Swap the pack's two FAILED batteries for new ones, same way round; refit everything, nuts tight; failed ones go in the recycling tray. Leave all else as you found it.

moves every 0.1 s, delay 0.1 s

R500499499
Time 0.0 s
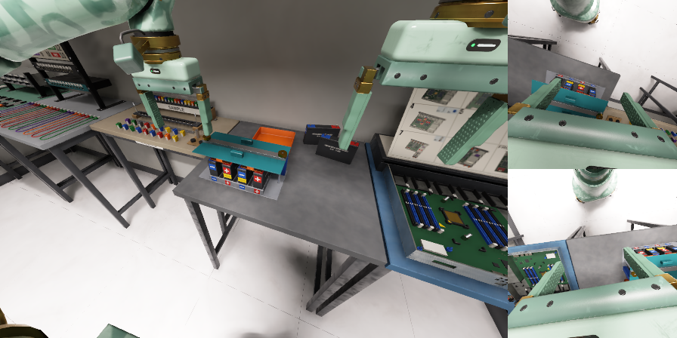C542 R546534298500600499403500526110e604497259 L460545336501600500403501526110e400511303 E516541

hold
L500499499 B502501501
R500500500 B505501501
B507502502
B509502503
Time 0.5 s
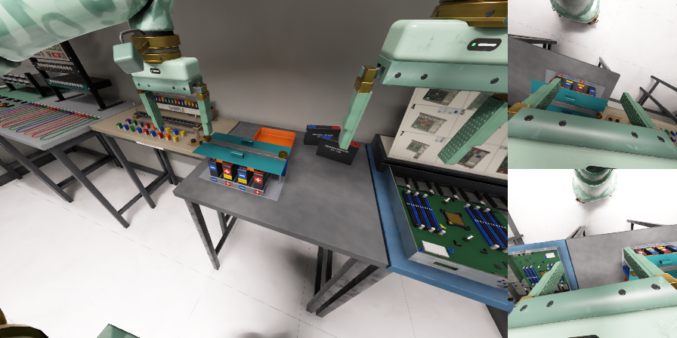C541 R546534298500600500403500526110e604497259 L461545336501600500403501526110e400511303 E516541

B511503504
B513504504
B515504504
B517505505
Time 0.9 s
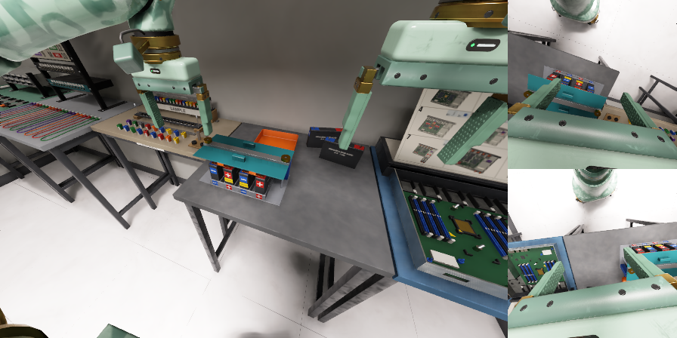C541 R546534298500600500403500526110e604497258 L461545336501600500403501526110e400511303 E516541

B519505506
B520506506
B522506507
B523506507
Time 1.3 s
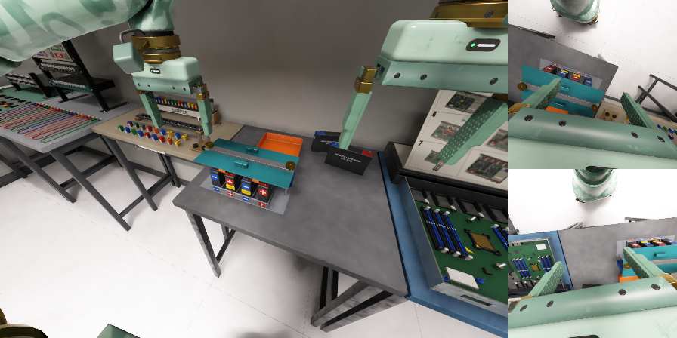C542 R546534298500600499403500526110e604497258 L460545336501600500403501526110e400511302 E516541

B524506507
B525507507
B526507508
B526508508
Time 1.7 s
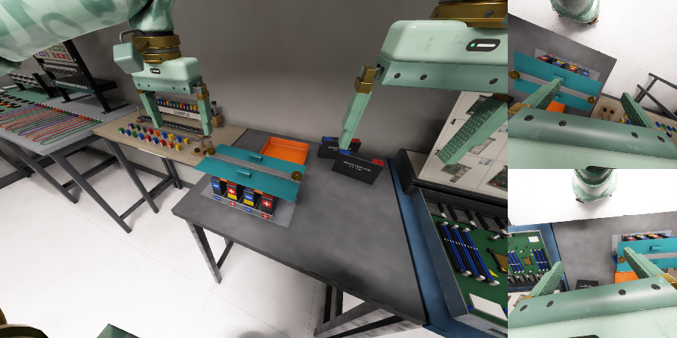C541 R546534298500600500403500526110e604497257 L460545336501600500403501526110e400511302 E516541

B527508508
B527507508
B527507509
B527508509
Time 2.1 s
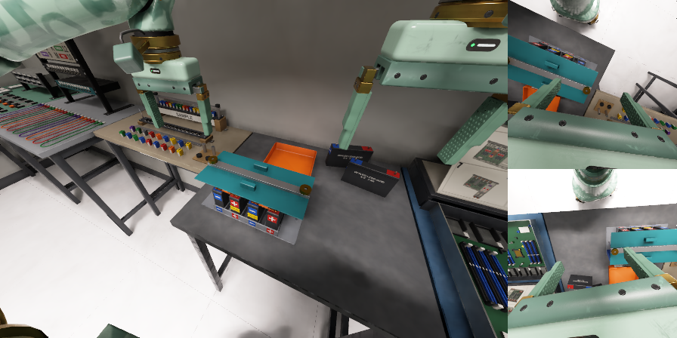C542 R546534298500600499403500526110e604497257 L461545336501600500403501526110e400511302 E516541

B526508508
B525507507
B525507507
B525507508
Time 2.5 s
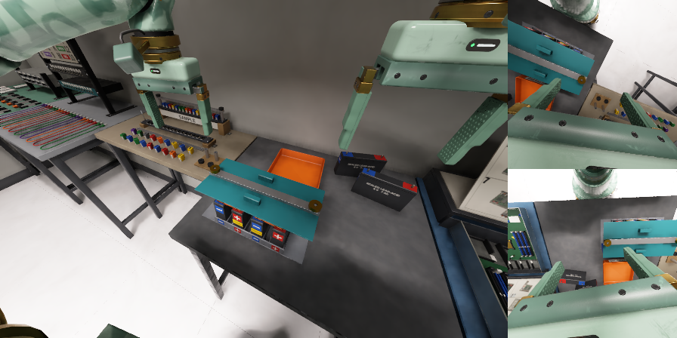C542 R546534298500600499403500526110e604497257 L461545336501600500403501526110e400511302 E516541

B524506508
B522506507
B520506506
B519505505
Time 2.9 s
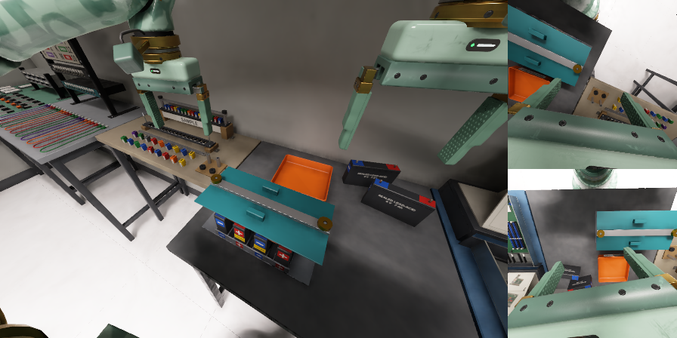C542 R546534298500600499403500526110e604497257 L460545336501600499403501526110e400511302 E516541

B517504505
B515504505
B514504504
B512503503
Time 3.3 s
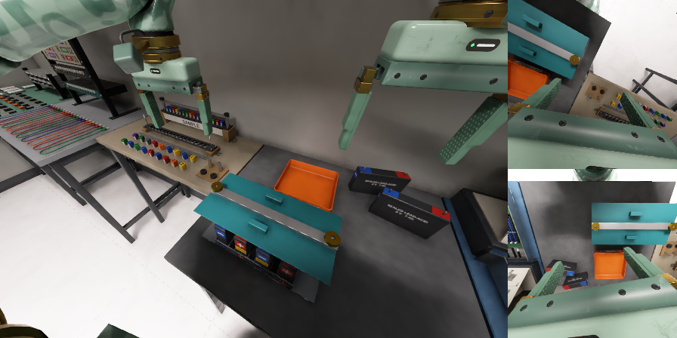C542 R546534298500600499403500526110e604497258 L460545336501600499403501526110e400511303 E516541

B509503503
B507502503
B505501502
B503501501
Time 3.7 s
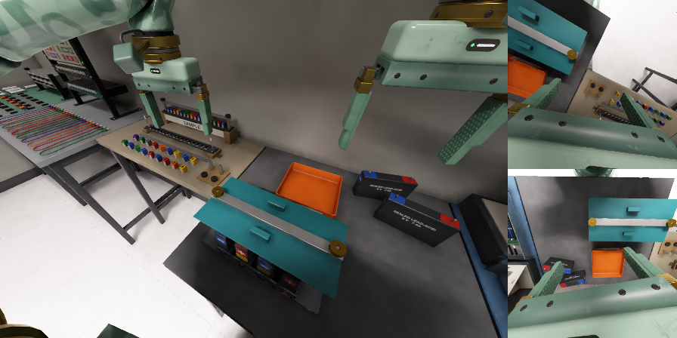C542 R546534298500600499403500526110e604497259 L461545336501600500403501526110e400511303 E516541

hold
hold
hold
hold
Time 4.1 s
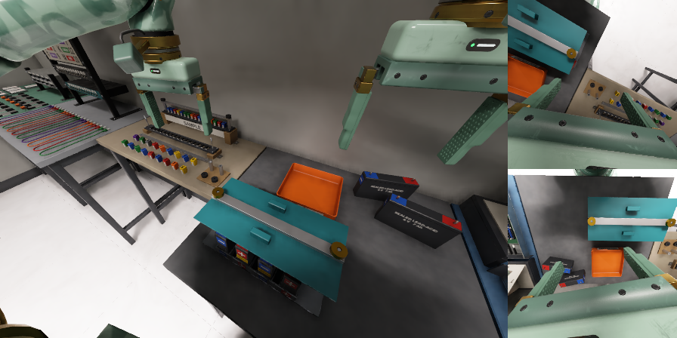C542 R546534298500600499403500526110e604497259 L461545336501600500403501526110e400511303 E516541

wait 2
E494506
E477523
E458542
E451549
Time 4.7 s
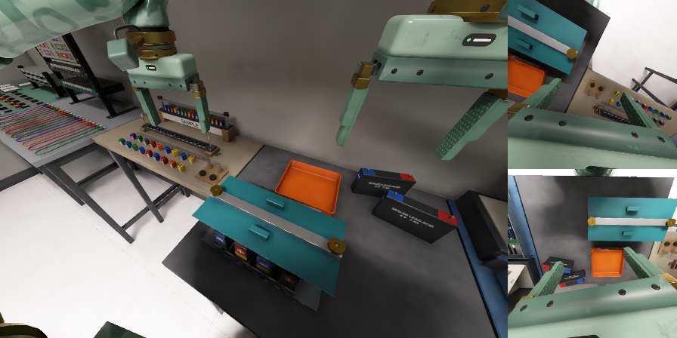C544 R542533301500600499402500521110e602496264 L455544334501600500402501521110e396510299 E513544

E463537
hold
hold
hold
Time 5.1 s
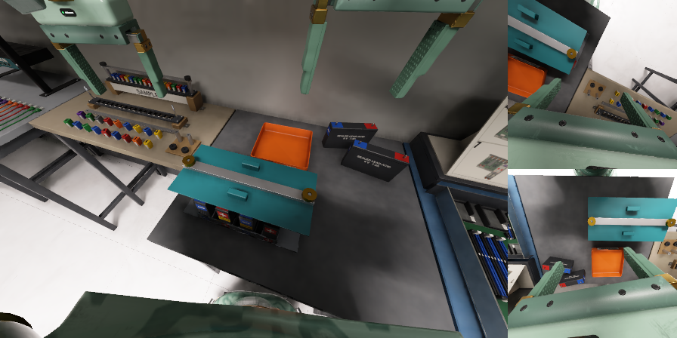C553 R532530308500600500400500507110e596493281 L441541328501600500400501506110e387507285 E504553

hold
hold
hold
R500502499500507500500 L501501499500507500500
R499506498500516500500 L503504498500516500500
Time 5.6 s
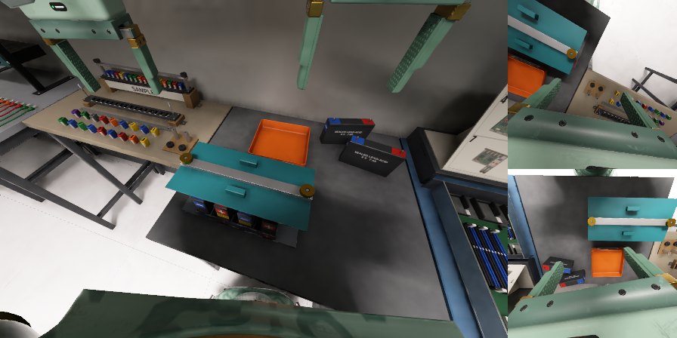C553 R531530309500600500400500507110e596493282 L440541328501600500400501507110e387507284 E504553

R499511496500529500500 L505507497500528500500
R499516495500540500500 L506510497500538500500
R499519495500546500500 L508512496500545500500
R499519495500548500500 L508512496500547500500
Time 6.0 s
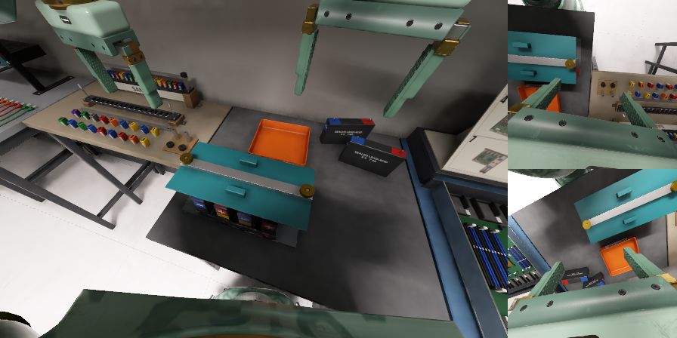C553 R530537307500600500419501559110e597498284 L443545327501600500419501558110e387513287 E504553

R499519494500550500500 L508513495500549500500e502510506
R498519494500550501460 L508513495500549501460e502510506
R498519494500550501460 L509512495500549500460e502510506
R499519494500550500460e502510504 L509512496500549500460e503512506
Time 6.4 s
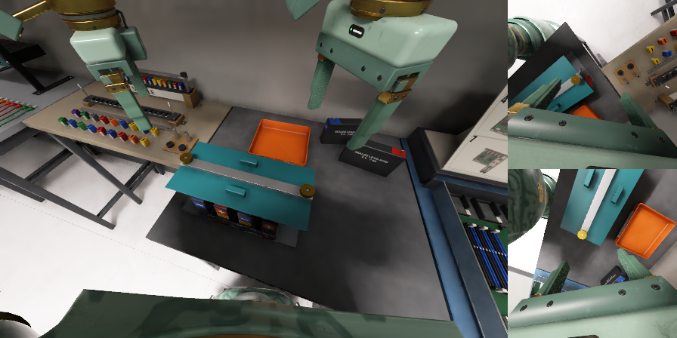C553 R530544305500600500471500596074e599503287 L446550325500600500469500595096e388517289 E504553

R499519494500550500476e502518508 L508512496500548500466e503511507
R499519494500550500500e501523510 L508513495500549500500e503513506
R499519495500549500500 L508513496500549500500e503510505
R499519495500550500500 L508512496500549500500
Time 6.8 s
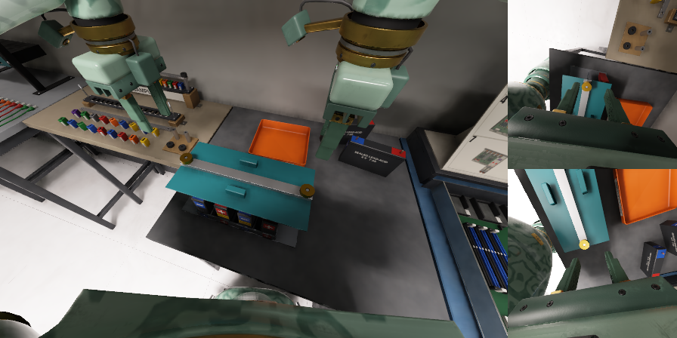C553 R529553303500600500544500590046e599511290 L449556324500600500541500591046e389523292 E504553

R498519494500550500500 L508512495500548500500e504513506
R498520494500550500500 L509513496500549500500e504514506
R498520494500550500500 L509513496500549500500e504511505
R499519494500550500500 L508513496500549500500e503511504
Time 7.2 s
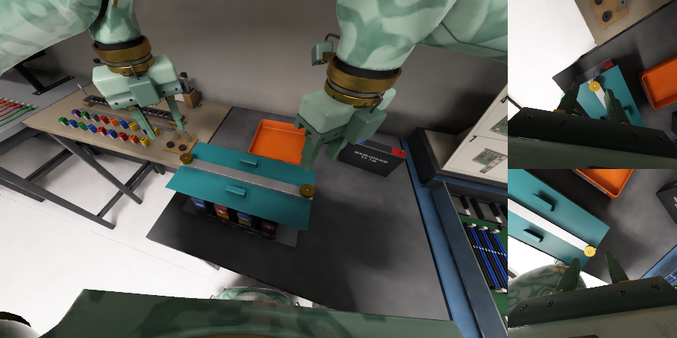C553 R529561300500600500593500538046e599519293 L453562322499600500591501541046e390528294 E504553

R499518494500549500500 L508512495500549500500e504514505
R499517495500545500500 L509512495500549500500e503512504
R499513496500534500500 L509512496500547499500e504513504
R499508497500522500500 L507510496500543499500e504512503
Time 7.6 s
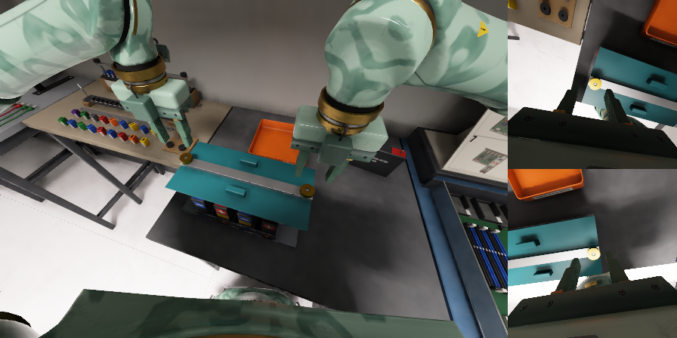C553 R528569298500600500596500470046e599529295 L457567320500600500595500470046e392533296 E504553

R499504498500511500500 L505508496500533500500e504509503
L504505498501521500500
L502503499500511500500
hold
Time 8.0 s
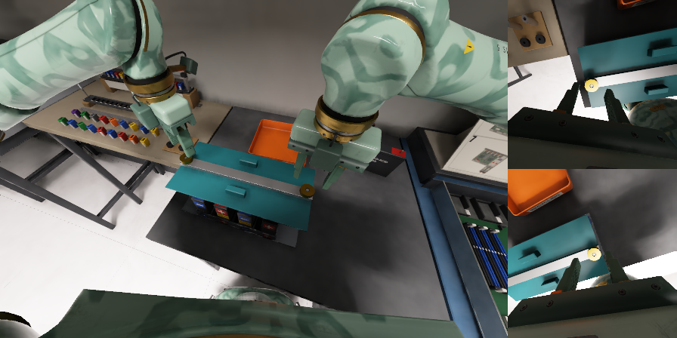C553 R528571298500600500590500457046e598532296 L459571319500600500574500433046e394537298 E504553

L500499499500500500500
hold
R501500499 L500501499
R500504498 L498509499
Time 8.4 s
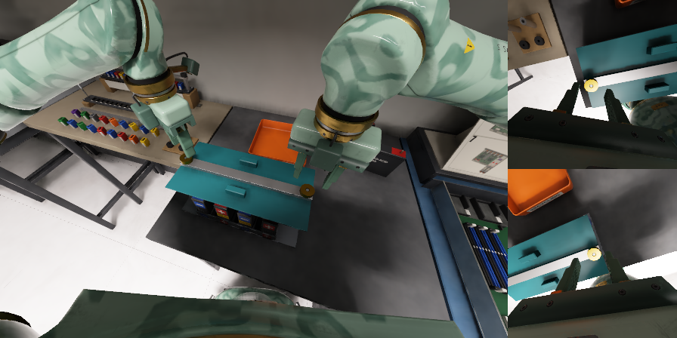C553 R528571298500600500590500457046e598532296 L459571319500600500573500432046e394538298 E504553

R500509497 L497516498
R499516497 L497520498
R500519496 L499519498
R500518497 L500512499
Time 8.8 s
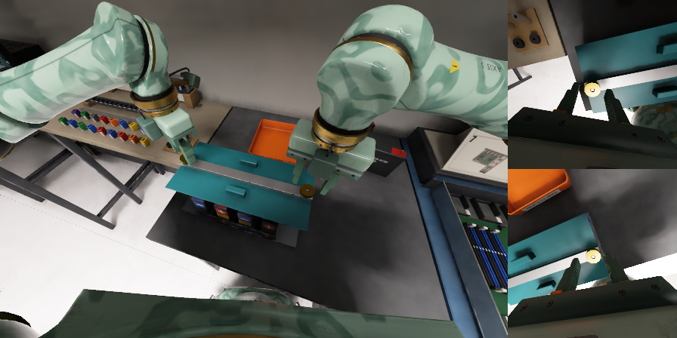C553 R528576297500600500590500457046e599534296 L458578319500600500574500432046e393542297 E504553

R500512499
R500506499
hold
hold
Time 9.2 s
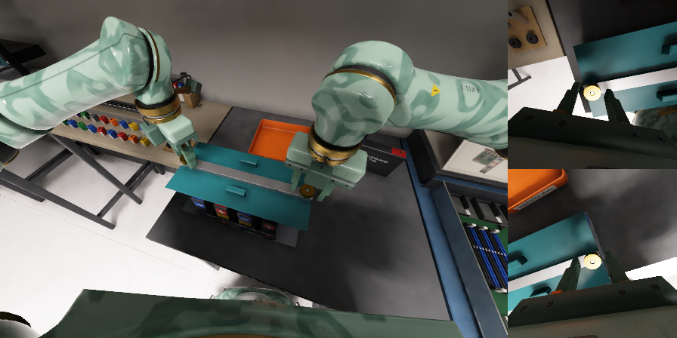C553 R528580296500600500590500457046e599538296 L458580319500600500574500432046e393545296 E504553

R500499500500500500460 L500499499500500500460
R500499500500500500460 L500499499500500500460
R500500500500500500460 L500500499500500500471
R500500499
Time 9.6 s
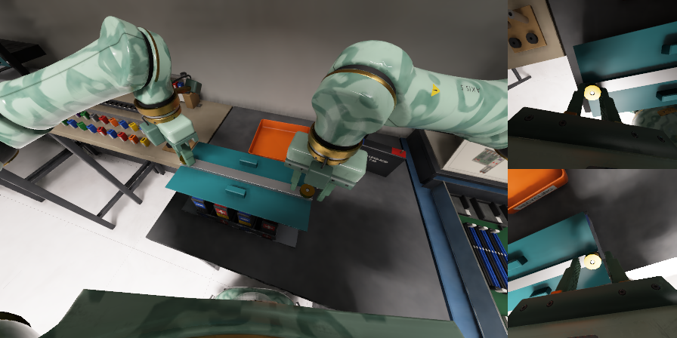C553 R528580296500600500590500457046e599538296 L458580319500600500574500432027e393545296 E504553

hold
R500499499500500500471
R500499499500496500500 L500500499500496500500
R500499499500479500500 L500500499500477500500
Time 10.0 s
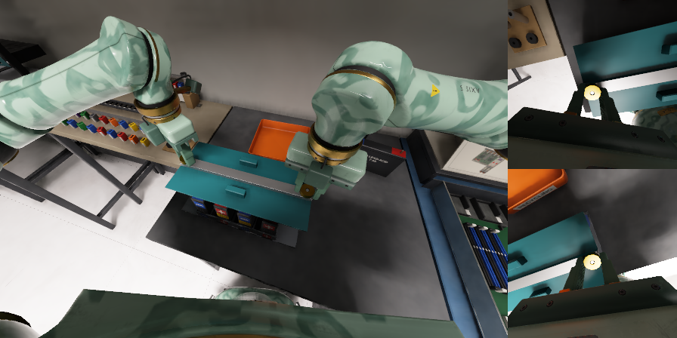C553 R528581296500600500591500458028e599538296 L458580319500600500574500433027e393544296 E504553

R500499499500460500500 L500500499500456500500
R500499499500450500500 L500500499500446500500
R500499499500448500500 L500500499500444500500
R500499499500448500500 L500500499500444500500
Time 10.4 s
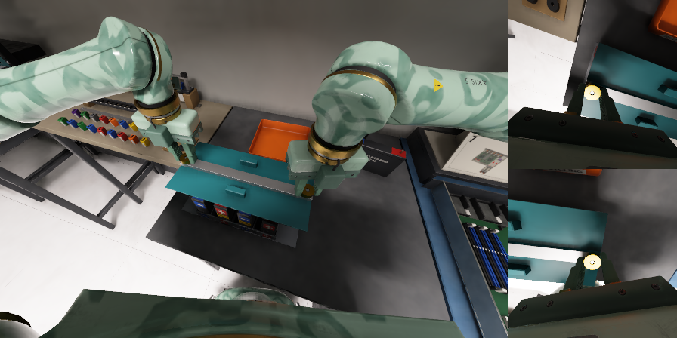C553 R528581296500600500599500515028e600534295 L458580319500600500600500490027e391539296 E504553

R500499499500448500500 L500500499500444500500
R500499499500448500500 L500500499500444500500
R500499499500448500500 L500500499500444500500e498488498
R500499499500448500500 L500500499500444499500
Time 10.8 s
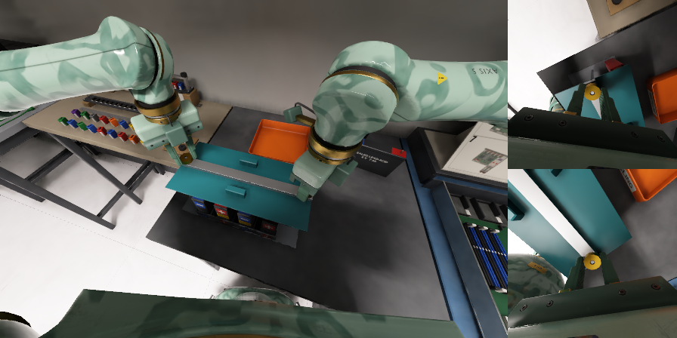C553 R528581296500600500560500580028e600528294 L458580319499600500574500567027e391532295 E504553

R500499499500448500500 L501500499500444499500
R500499500500448500500 L501500499500444500500
R500499500500449500500 L501500499500444500500
R500499500500448500500 L501500499500444499500
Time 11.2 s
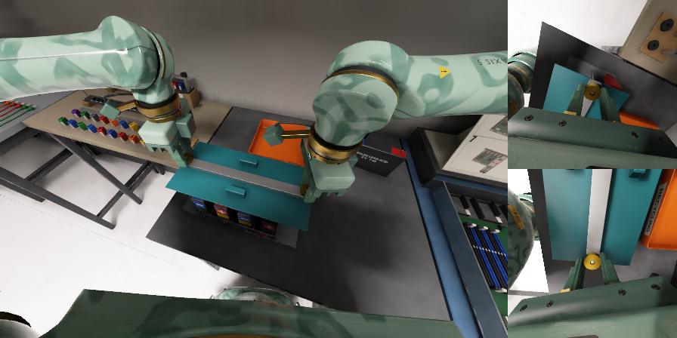C553 R528580296500600500488500599028e600523294 L458580319499600500500500600027e391526294 E504553

R500499500500448500500 L500500499501444500500
R500499500500448500500 L500500499501444500500
R500499500500448500500 L500500499501444500500
R500499500500448500500 L500500499501444500500
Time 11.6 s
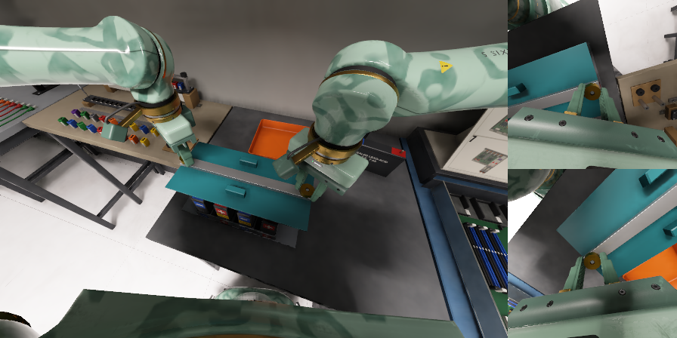C553 R528580296500600499422500563028e600519293 L458579319500600500426500567027e391519293 E504553

R500499500500448500500 L500500499501444500500
R500499500500449500500 L500501499501445500500
R500499500500449500500 L500501499500445500500
R500499500500448500500 L500501499500444500500
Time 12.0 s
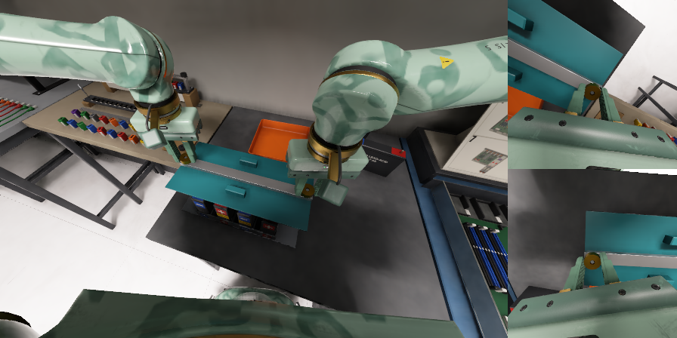C553 R528580296500600499400500492028e600516292 L458579319500600500400500491027e393512292 E504553

R500499500500451500500 L499501499500447501500
R500499500500469500500 L499501499500466501500
R500499500500489500500
hold
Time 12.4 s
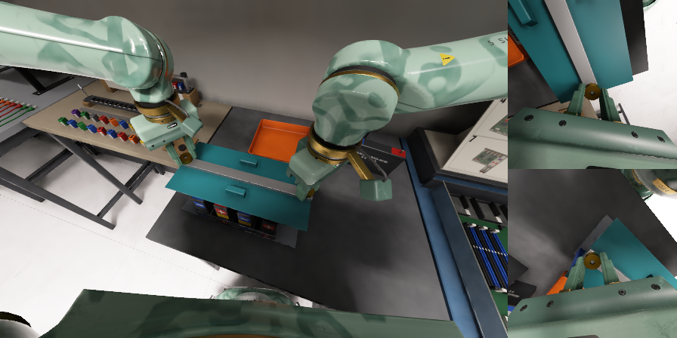C553 R528580296500600500420500440028e599513291 L458579319500600500424500435027e395506290 E504553

hold
R500499500500522500511 L499501499500521501512
R500499500500543500500 L499501499500541501500
R500499500500552500500 L499501499499549501500
